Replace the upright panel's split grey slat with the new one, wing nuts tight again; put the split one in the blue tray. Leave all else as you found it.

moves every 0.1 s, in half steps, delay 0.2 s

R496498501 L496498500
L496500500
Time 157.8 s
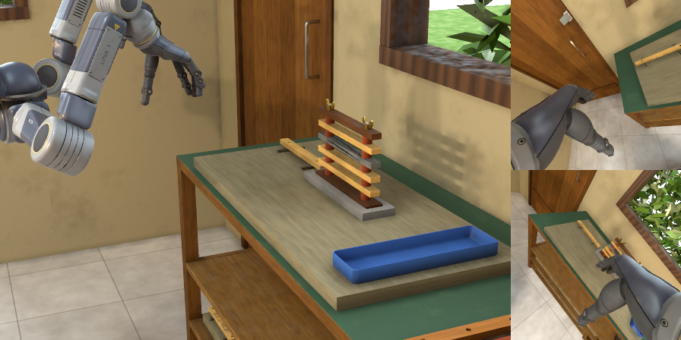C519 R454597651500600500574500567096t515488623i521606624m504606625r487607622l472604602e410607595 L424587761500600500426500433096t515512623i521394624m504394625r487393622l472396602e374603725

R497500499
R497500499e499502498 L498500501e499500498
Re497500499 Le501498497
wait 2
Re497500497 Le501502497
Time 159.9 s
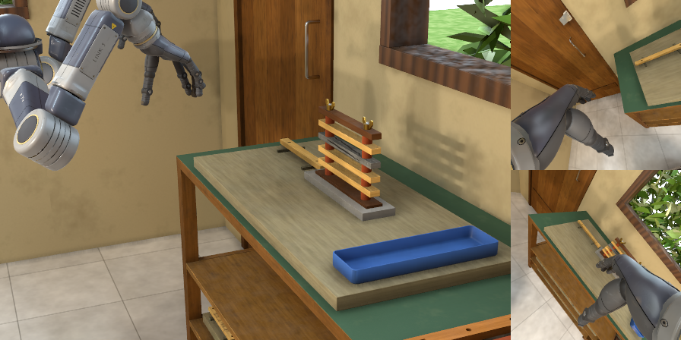C519 R454597651500600500574500567096t515488623i521606624m504606625r487607622l472604602e403603594 L424587761500600500426500433096t515512623i521394624m504394625r487393622l472396602e372601722

Re481494507 Le487492494
Re482496509 Le485492495
Re487500516 Le486492497
Re491504521 Le486490497
Re492506524 L498498501e486490497
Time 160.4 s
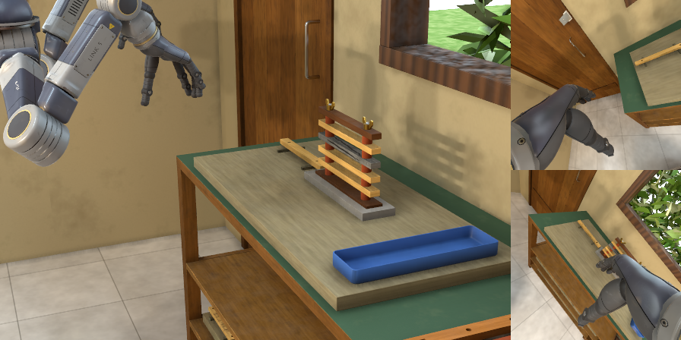C519 R454598651500600500574500567096t515488623i521606624m504606625r487607622l472604602e398602596 L424587761500600500426500433096t515512623i521394624m504394625r487393622l472396602e368599720

Re490506525 Le484490497
Re488504526 Le483488496
Re487502528 Le483488496
R497496499e485502529 Le482488498
Re484500532 Le480488499
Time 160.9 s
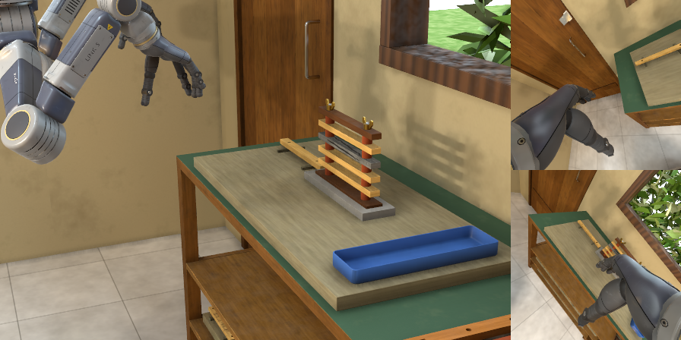C519 R454598651500600500574500567096t515488623i521606624m504606625r487607622l472604602e395603602 L424587761500600500426500433096t515512623i521394624m504394625r487393622l472396602e364596719

Re483500534 Le480486499
Re481498535 Le480484497
Re481496535 Le480484497
Re481494535 Le480484499
Re481492535 Le481484501
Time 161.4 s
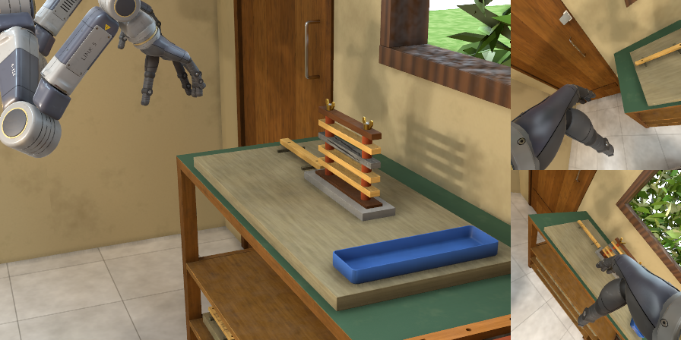C519 R454597651500600500574500567096t515488623i521606624m504606625r487607622l472604602e390603611 L424587761500600500426500433096t515512623i521394624m504394625r487393622l472396602e359592719

Re483492534 Le481484501
Re486492531 Le485486499
Re487492526 Le487486501
Re490492523 Le487488501
Re491492521 L497496499e489488500
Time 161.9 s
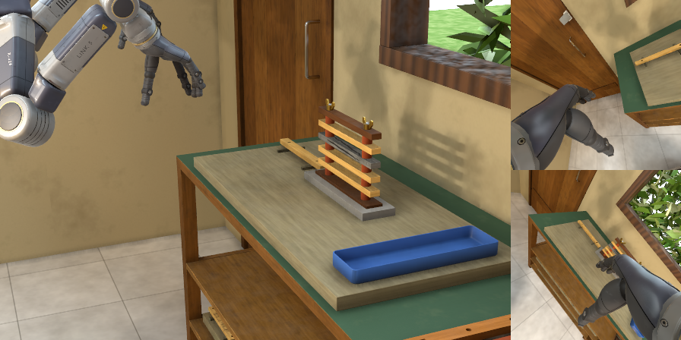C519 R454597651499600500574500567096t515488623i521606624m504606625r487607622l472604602e385601621 L424587761500600500426500433096t515512623i521394624m504394625r487393622l472396602e354588719

Re492492518 Le492490501
R496496501e493492515 Le492490501
Re494494513
hold
R497496499e498496507 Le496496501
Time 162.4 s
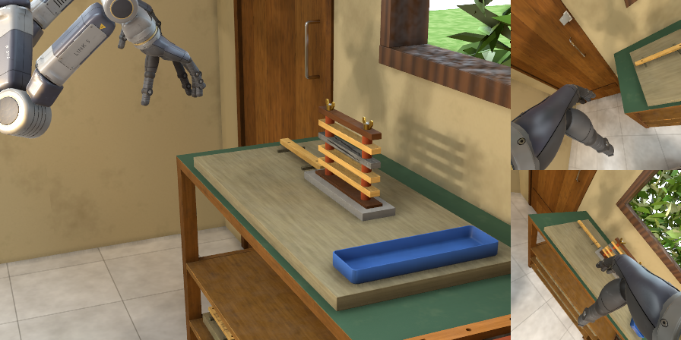C519 R454597651500600500574500567096t515488623i521606624m504606625r487607622l472604602e383599626 L424587761500600500426500433096t515512623i521394624m504394625r487393622l472396602e351585719

Re498496505
hold
hold
hold
hold
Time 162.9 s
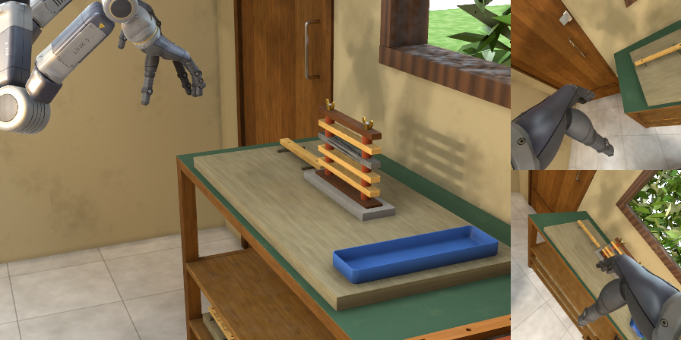C519 R454597651500600500574500567096t515488623i521606624m504606625r487607622l472604602e382598628 L424587761500600500426500433096t515512623i521394624m504394625r487393622l472396602e350584719

L496496501
L496492506501498497500
L494484513502494495500e504500511
L493478520504492494500e505502519
R496498501 L493474526503490492500e505502526
L492468531505486490500e506502532
L490462536507484489500e505502537
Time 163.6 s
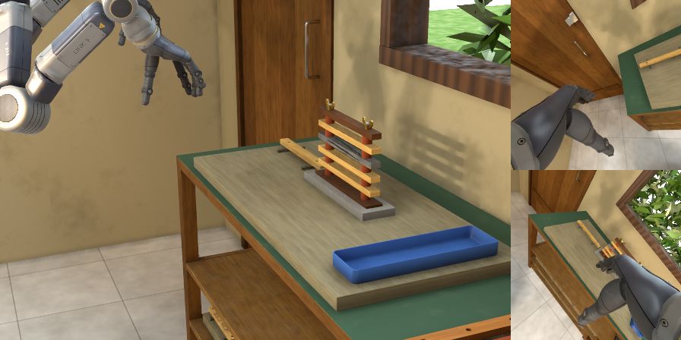C519 R454597651500600500574500567096t515488623i521606624m504606625r487607622l472604602e382598628 L424584764502600502428503430096t515512623i521394624m504394625r487393622l472396602e350585721

L485460540508484488500e506504543
L483456541508482486500e501504549
L480456542509480484500e499504554
L477456541509480484500e496504557
L473460540510478486500e494504562
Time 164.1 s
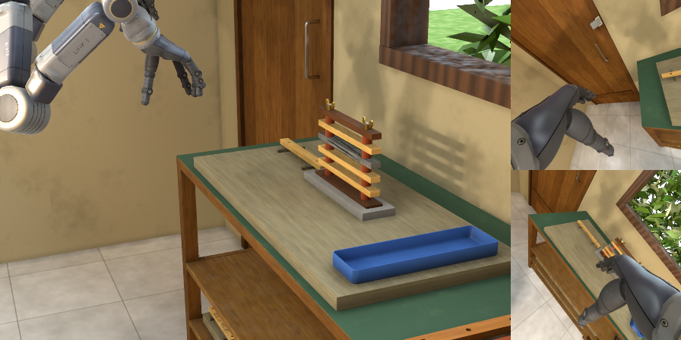C519 R454597651500600500574500567096t515488623i521606624m504606625r487607622l472604602e382598628 L422574774512599509440515421096t515512623i521394624m504394625r487393622l472396602e351586732

L470462539511478485500e490504564
L466468534511480485500e484506566
L471470530511484483500e479504568
L490470525508498482500e478496572
L508472516504514483500e478488579
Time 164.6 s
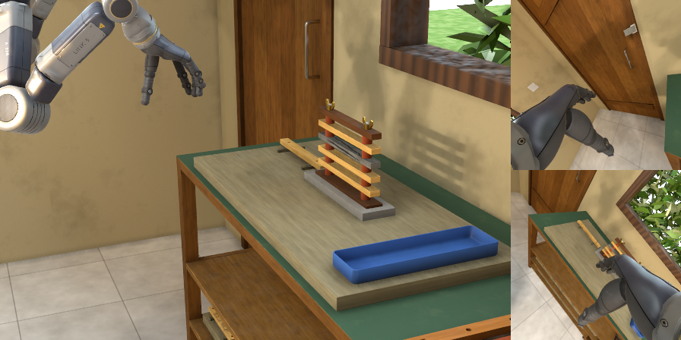C519 R454597651499600500574500567096t515488623i521606624m504606625r487607622l472604602e382598628 L416564785523595522460530413096t515512623i521394624m504394625r487393622l472396602e348587749

L514476510501520487500e475484580
L511488507500522489500e466484579
L503502503500522494500e456486576
L491514505498520501500e451484574
L481520512501518508500e447480569
